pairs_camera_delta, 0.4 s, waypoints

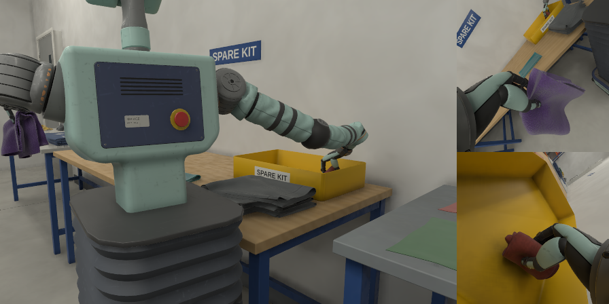R 399 96 1307, 10 97 24, -68 -11 73, 15, tips 12 22 104, 18 50 105, 3 50 105. L -671 -100 1054, 0 99 16, -76 11 -64, 7, tips 11 -35 104, 19 -56 105, 2 -52 111. Base. Camera 349, 0 -99 -16

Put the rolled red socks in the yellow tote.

R: position x=+3 y=+2 z=+0 rotation rx=-3.4 ry=+1.3 rz=-2.6 grip=-14 thumb thumb_x=+2 thumb_y=+14 thumb_z=-4 index index_x=-1 index_y=-8 index_z=-2 middle middle_x=+1 middle_y=-5 middle_z=-2 | L: position x=+0 y=+0 z=+0 rotation rx=+0.0 ry=-0.2 rz=+0.0 grip=-7 thumb thumb_x=+6 thumb_y=-33 thumb_z=-19 index index_x=-2 index_y=+15 index_z=-6 middle middle_x=+2 middle_y=+25 middle_z=-13 | base forward=+0 left=+0 turn_left=+0.0
